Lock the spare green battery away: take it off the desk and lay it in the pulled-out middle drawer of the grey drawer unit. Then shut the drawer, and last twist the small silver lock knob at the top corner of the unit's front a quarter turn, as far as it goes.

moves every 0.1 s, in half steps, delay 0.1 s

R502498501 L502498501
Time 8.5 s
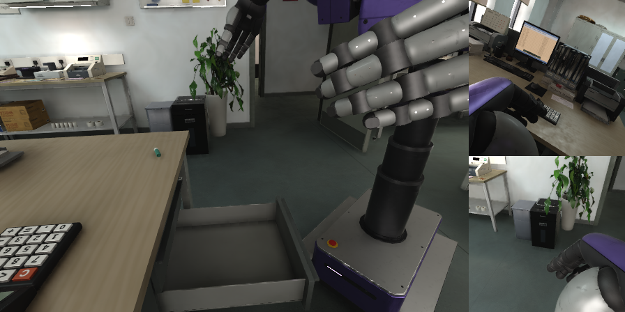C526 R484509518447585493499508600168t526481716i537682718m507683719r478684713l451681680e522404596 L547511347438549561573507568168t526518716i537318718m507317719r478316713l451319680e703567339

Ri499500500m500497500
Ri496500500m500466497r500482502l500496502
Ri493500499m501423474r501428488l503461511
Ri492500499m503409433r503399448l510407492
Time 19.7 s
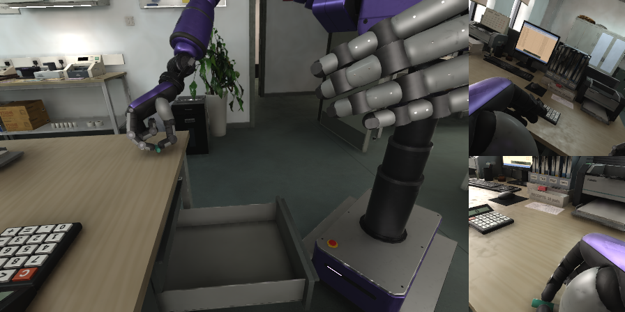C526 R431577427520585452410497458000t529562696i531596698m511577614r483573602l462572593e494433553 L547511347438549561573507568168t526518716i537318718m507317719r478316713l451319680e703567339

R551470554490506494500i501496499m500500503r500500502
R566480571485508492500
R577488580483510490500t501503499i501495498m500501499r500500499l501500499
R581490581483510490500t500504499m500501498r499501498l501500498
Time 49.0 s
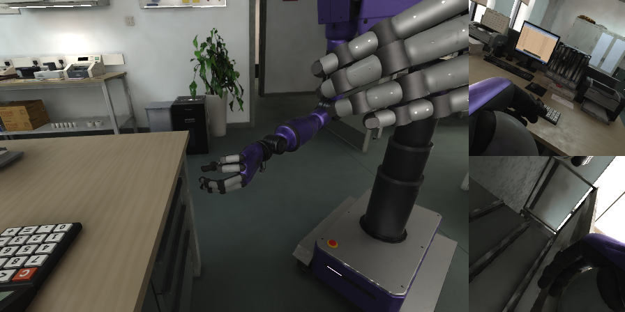C526 R468615444400505493507506400070t526534718i542630720m511630719r483570615l463568604e628584562 L547511347438549561573507568168t526518716i537318718m507317719r478316713l451319680e703567339

done
